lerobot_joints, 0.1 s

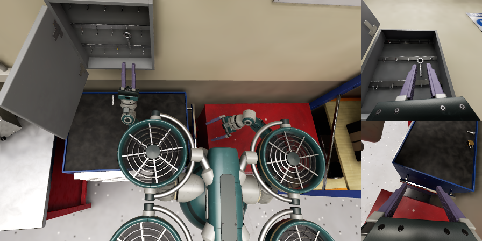R joints 60 36 -51 109 93 -88 136, 305 -29 1099, -10 56 -82, 95 30 9, 80. L joints 36 11 32 97 105 -31 94, 461 371 1412, 65 -3 76, -5 -100 1, 25. Torso joints 665. Camera 13 226 2138, 31 -9 -95, 3 -99 10
{"right_j1.pos": 60.2, "right_j2.pos": 35.8, "right_j3.pos": -50.9, "right_j4.pos": 109.0, "right_j5.pos": 93.3, "right_j6.pos": -87.5, "right_j7.pos": 135.9, "right_grip.pos": 100, "left_j1.pos": 35.8, "left_j2.pos": 11.4, "left_j3.pos": 32.4, "left_j4.pos": 96.5, "left_j5.pos": 105.4, "left_j6.pos": -31.5, "left_j7.pos": 94.1, "left_grip.pos": 32, "t1.pos": 665.4}

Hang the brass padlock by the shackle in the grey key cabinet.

{"right_j1.pos": 60.2, "right_j2.pos": 35.8, "right_j3.pos": -50.9, "right_j4.pos": 109.1, "right_j5.pos": 93.3, "right_j6.pos": -87.5, "right_j7.pos": 135.9, "right_grip.pos": 100, "left_j1.pos": 31.5, "left_j2.pos": 15.0, "left_j3.pos": 33.5, "left_j4.pos": 96.0, "left_j5.pos": 105.9, "left_j6.pos": -34.7, "left_j7.pos": 97.1, "left_grip.pos": 82, "t1.pos": 665.4}
